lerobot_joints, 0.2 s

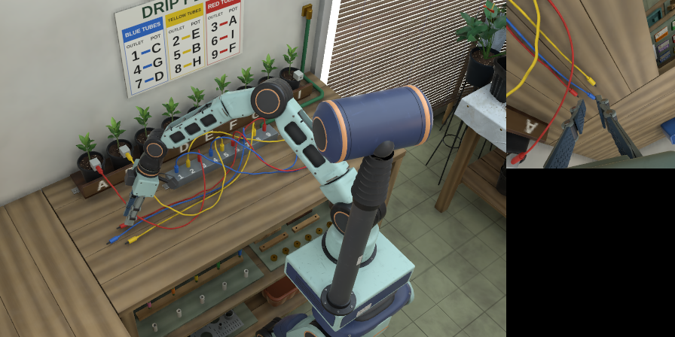R joints -10 51 36 86 -18 33 -24, 522 420 107, 7 39 -92, -93 36 8, 26. Torso joints 369. Base. Camera -536 780 1486, 54 -41 -73, -58 -82 4
{"j1.pos": -10.1, "j2.pos": 51.3, "j3.pos": 35.8, "j4.pos": 86.1, "j5.pos": -17.6, "j6.pos": 33.4, "j7.pos": -24.0, "grip.pos": 19, "t1.pos": 368.6, "forward.pos": 0.0, "left.pos": 0.0, "turn_left.pos": 0.0}

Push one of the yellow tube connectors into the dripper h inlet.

{"j1.pos": -10.4, "j2.pos": 52.9, "j3.pos": 36.8, "j4.pos": 86.8, "j5.pos": -20.6, "j6.pos": 33.6, "j7.pos": -29.8, "grip.pos": 19, "t1.pos": 368.6, "forward.pos": 0.2, "left.pos": 0.1, "turn_left.pos": 0.0}
